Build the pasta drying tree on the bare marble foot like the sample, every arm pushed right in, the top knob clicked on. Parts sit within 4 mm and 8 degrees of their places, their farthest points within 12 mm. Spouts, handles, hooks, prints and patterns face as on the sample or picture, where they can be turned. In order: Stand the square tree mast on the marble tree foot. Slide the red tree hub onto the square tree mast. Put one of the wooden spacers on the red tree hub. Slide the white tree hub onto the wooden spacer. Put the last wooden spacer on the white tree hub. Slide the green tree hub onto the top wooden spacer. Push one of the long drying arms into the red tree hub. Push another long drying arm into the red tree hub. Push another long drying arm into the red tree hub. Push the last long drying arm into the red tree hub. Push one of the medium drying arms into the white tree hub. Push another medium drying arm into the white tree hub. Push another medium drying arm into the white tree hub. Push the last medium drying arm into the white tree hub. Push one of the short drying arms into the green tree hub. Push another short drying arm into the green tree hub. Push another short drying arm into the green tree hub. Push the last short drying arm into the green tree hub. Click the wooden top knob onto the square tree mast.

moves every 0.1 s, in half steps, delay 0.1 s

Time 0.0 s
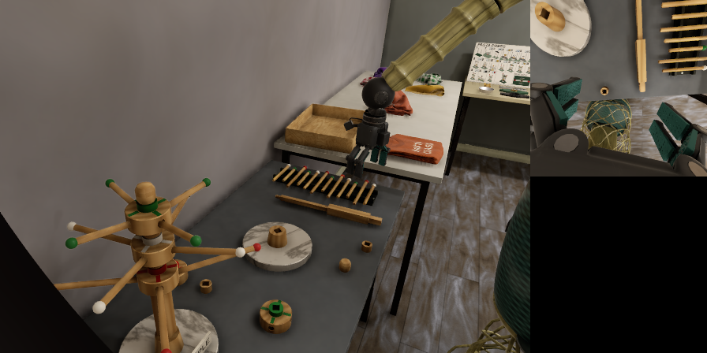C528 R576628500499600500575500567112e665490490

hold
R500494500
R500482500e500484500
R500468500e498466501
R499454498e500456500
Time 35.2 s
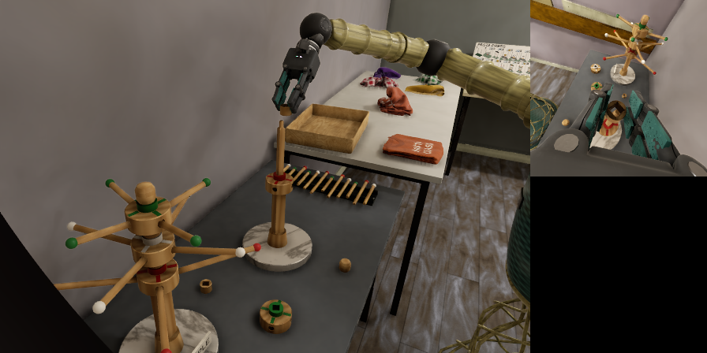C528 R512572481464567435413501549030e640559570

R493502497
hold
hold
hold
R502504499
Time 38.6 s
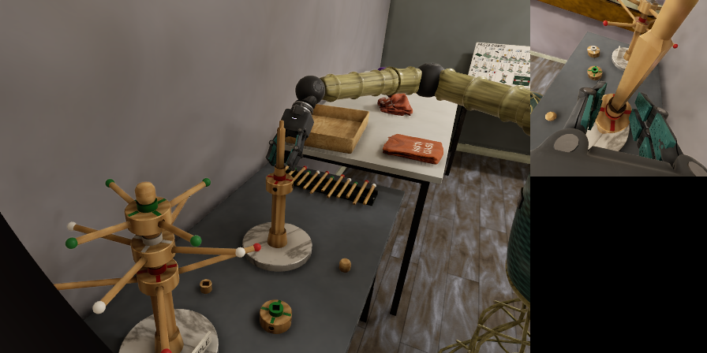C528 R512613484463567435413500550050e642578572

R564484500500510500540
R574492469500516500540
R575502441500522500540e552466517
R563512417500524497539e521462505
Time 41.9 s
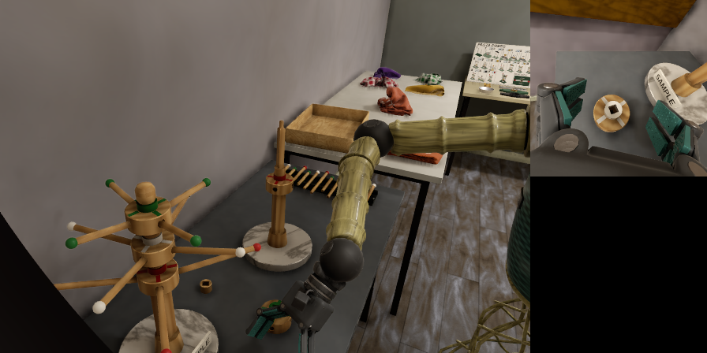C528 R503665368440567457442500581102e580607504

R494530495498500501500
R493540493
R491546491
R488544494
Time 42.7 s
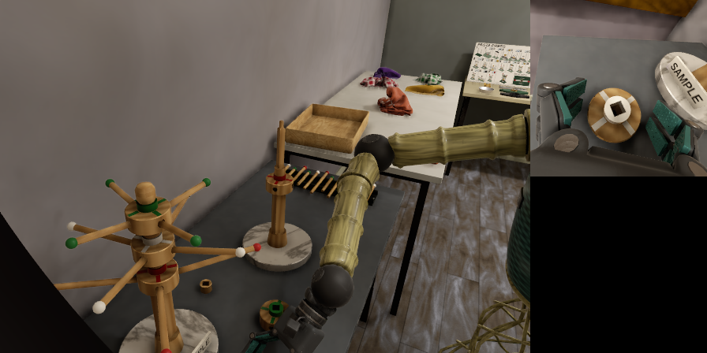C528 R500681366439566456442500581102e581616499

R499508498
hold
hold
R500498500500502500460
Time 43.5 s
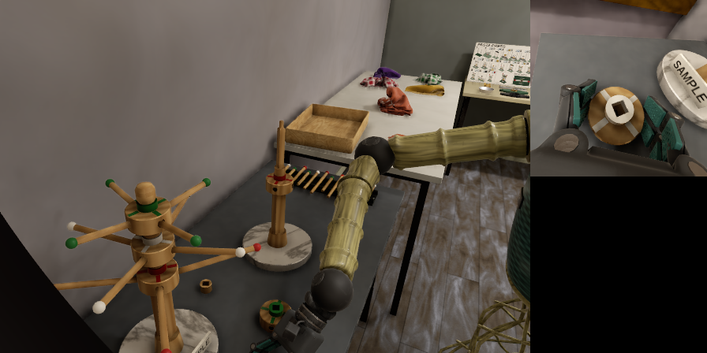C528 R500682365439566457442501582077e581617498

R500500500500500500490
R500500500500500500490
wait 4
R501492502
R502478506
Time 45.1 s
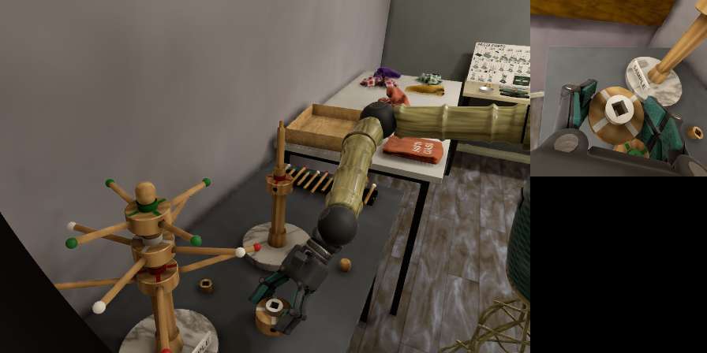C528 R504655389439566457442500582077e587598520

R516424584500500500500e545440573
R516422584e551438574
R516420584498500501500
R515418583
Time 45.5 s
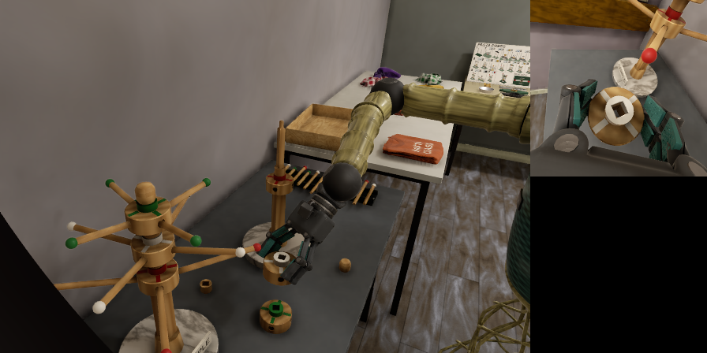C528 R508638408438566456442500582077e597584537

R514416581
R515416578500502500500
R513414577500506500500e560436548
R511412576500510500500e558442542
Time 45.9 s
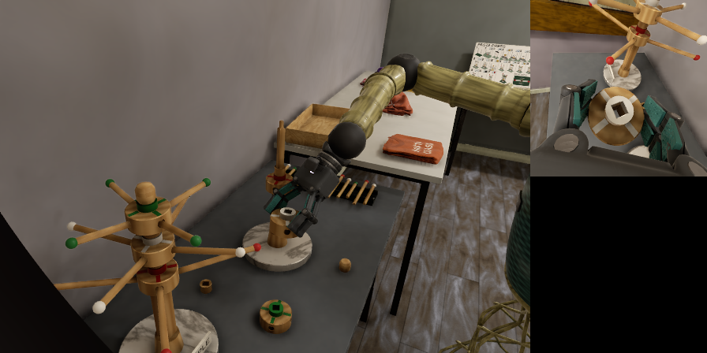C528 R511620426437565457443500582077e610568550

R511412573500516500500e556444536
R512412571502522499500e550450528
R509406570502528499500
R505406568502532499500
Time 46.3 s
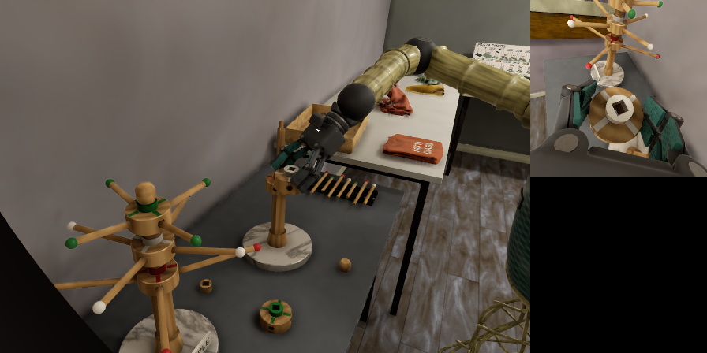C528 R514600442432565466455500589077e622556558

R502402568500538500500e536436506
R499404567500542500500e529438499
R492414570502544499500e519442492
R485424575500548497500e515444489
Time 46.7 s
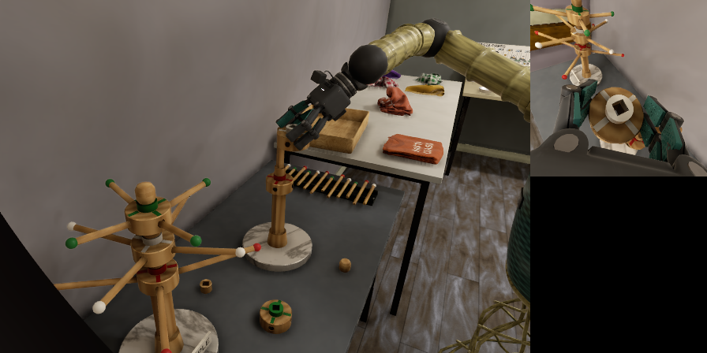C528 R515580457426565486482500598077e630543560

R480446578500546497500e509456489
R479468580502542499500e504474492
R480494571500532500500
R483508559500522500500
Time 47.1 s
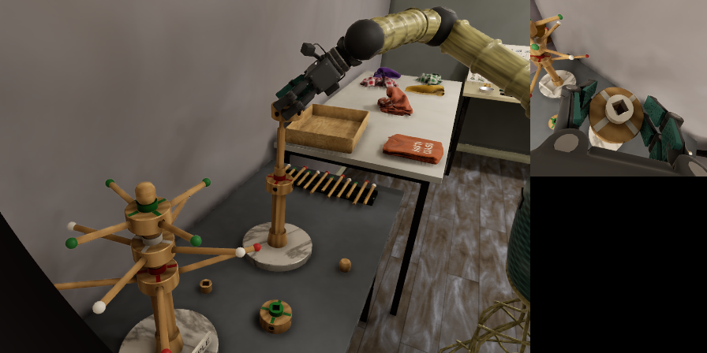C528 R511570474426567509513501599077e633534558

R490512537
R496510518503504500500
hold
hold
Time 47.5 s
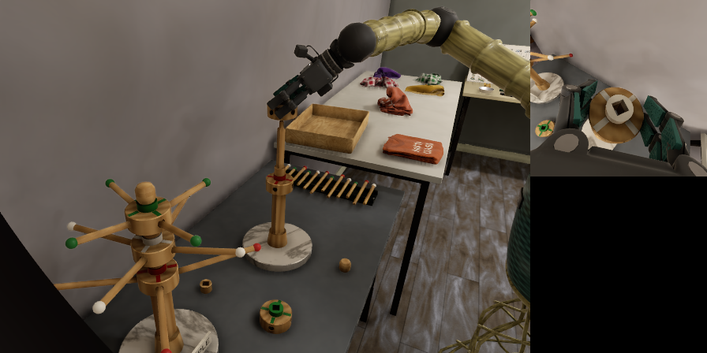C528 R509573481427566515520500598077e634534559

hold
R500504500498502501500
R500508500498502504500
R500512497501502504500
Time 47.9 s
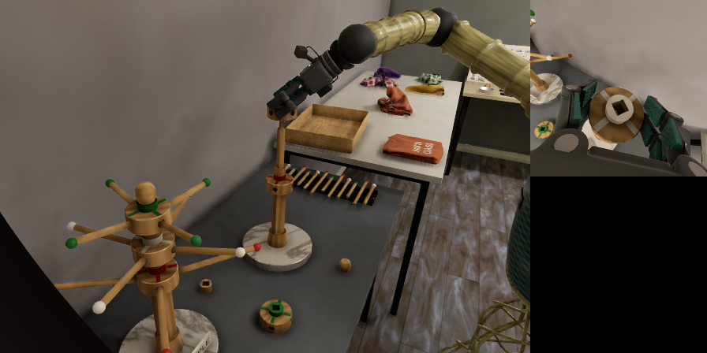C528 R509573481426566516521501598077e634535559

R500514497501502504500
R500520497
R502526499e495518504
R500530500e494522505
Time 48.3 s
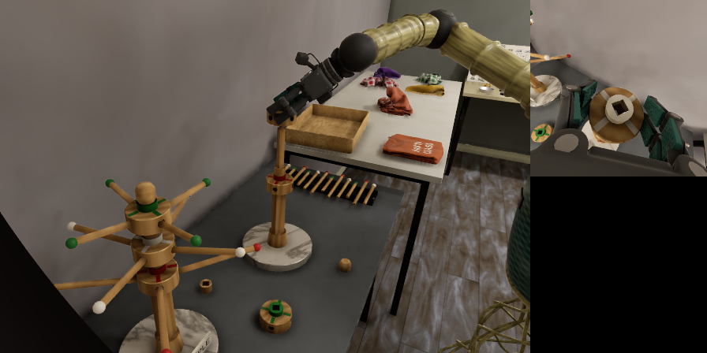C528 R509577481425564517522501597077e633536560

R500534500e491522501
R502546499
R502558499
R500568500e489538505
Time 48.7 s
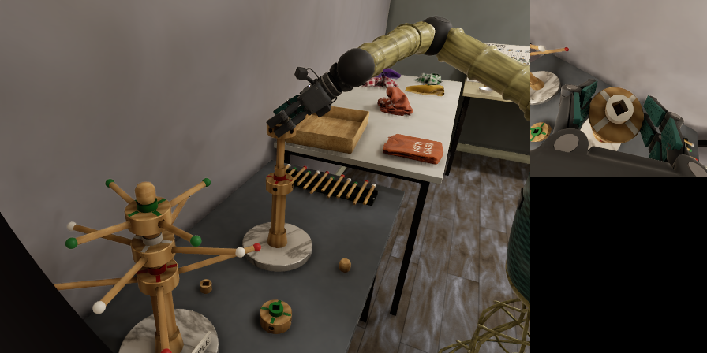C528 R509586481425564516522501597077e632541561

R500578500e486544505
R500574500e487542502
R500566500
R500550500
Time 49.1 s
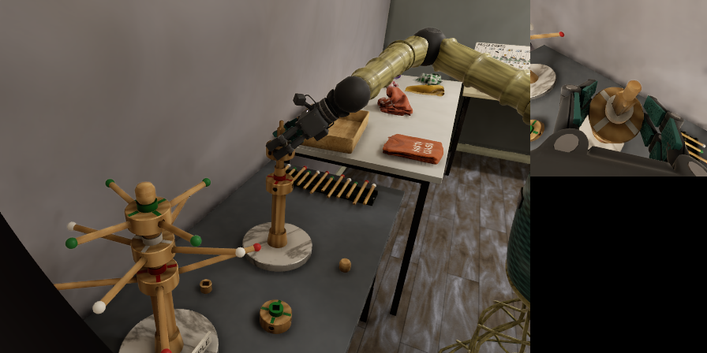C528 R509603481425564517522501597077e630550562

R500534497
R500520497
R500510500
R500502500
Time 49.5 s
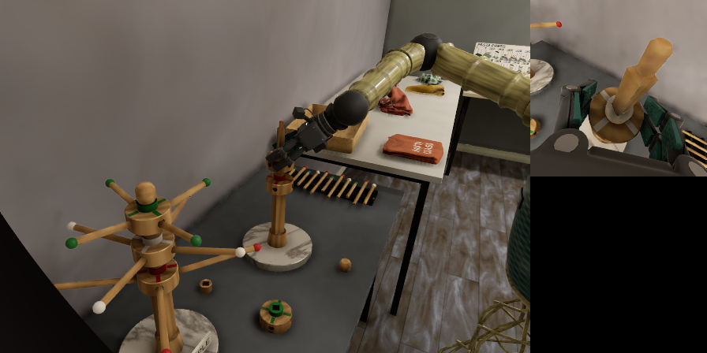C528 R509610481425564517522501597077e629554562

R500502500500500500520
hold
hold
hold
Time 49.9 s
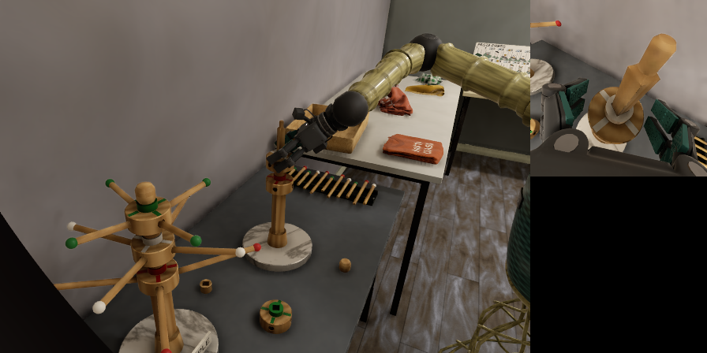C528 R509610481425564517522501598097e629554562

hold
hold
R508496497
R518492494
R533484491e517492510
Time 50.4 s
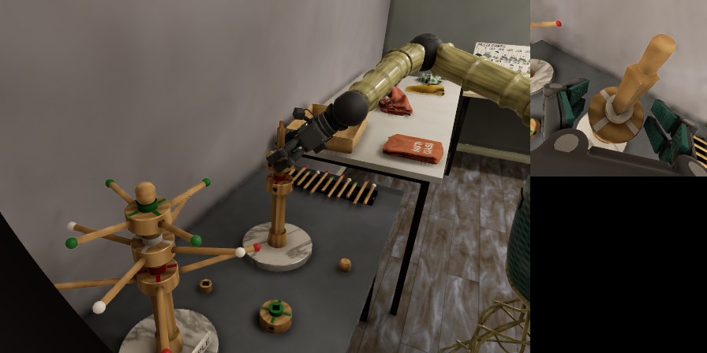C528 R509610481425564516522501597097e629554562

R545480487e520492510
R554480479e519486509
R552484470e508486501
R542496452e485494489
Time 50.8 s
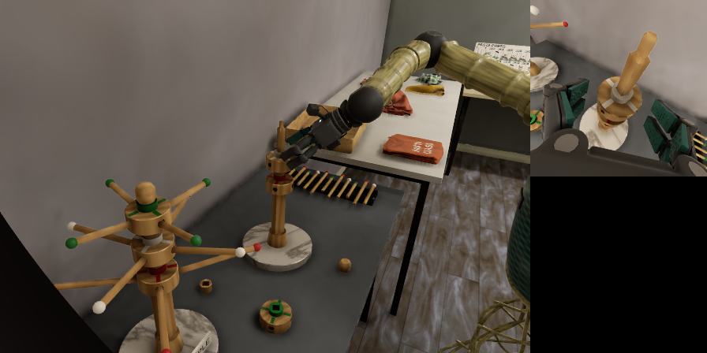C528 R519606478425564516522501598097e633552564

R528514436499502498460
R507534421500502497460
R491550413502500499462
R471560419500500500500e416534442
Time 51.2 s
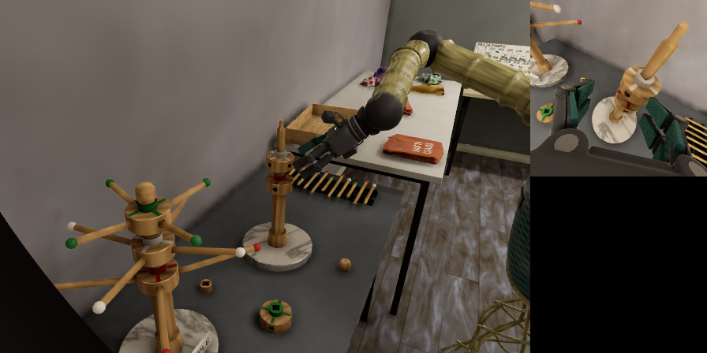C528 R525609465425564517523501597072e625551559

R456570433499502498500e420546444
R441576449e429550446
R429574460e439550450
R423574469e448552456
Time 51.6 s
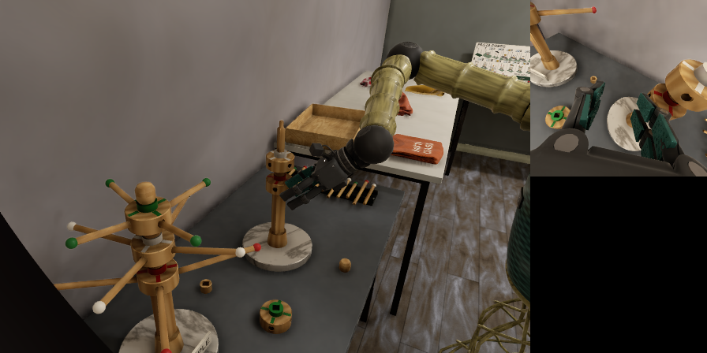C528 R516624450426565518524501597055e607560546

R419574477500500500500e453550455
R416572482e456550453
R414572483499500498500e459548453
R413570482e461550449
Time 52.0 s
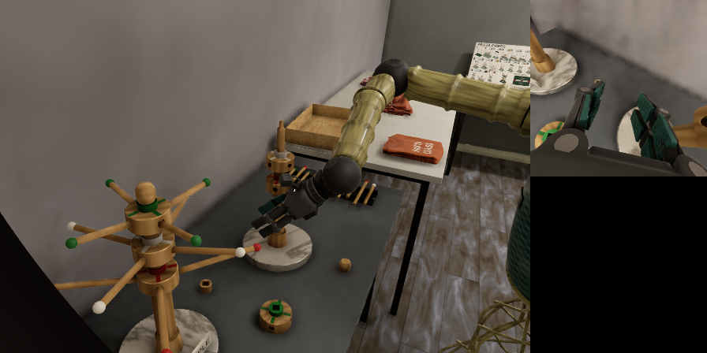C528 R498640444427566518524501597055e596571536

R413570482500500500500
R414572480
R414562480e464546440
R426562479500500500500e471552442
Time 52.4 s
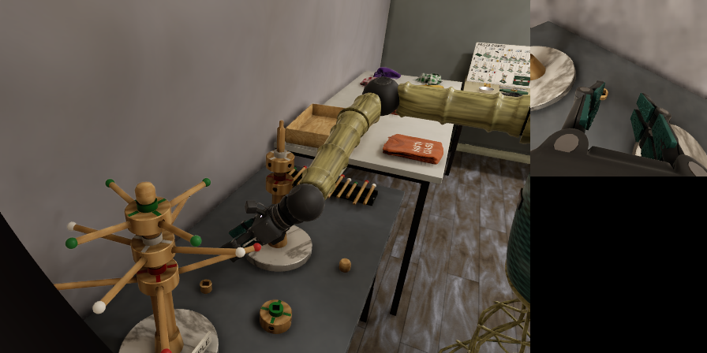C528 R479656440428566518525500597055e587581523

R436552482e474542447
R455538488e481528460
R474526494e493526480
R486506501e496506491
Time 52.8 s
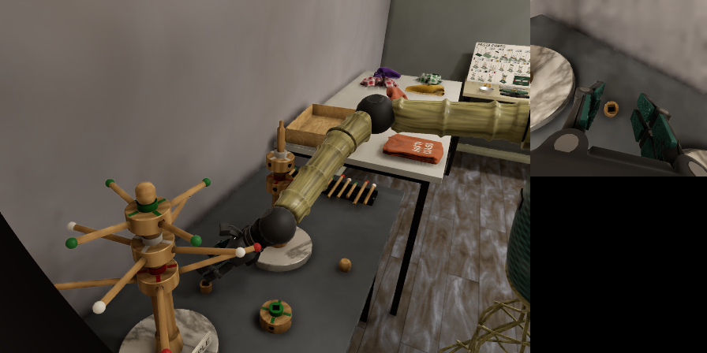C528 R465668435428567519525500597055e581591511

Re496500495
hold
hold
hold
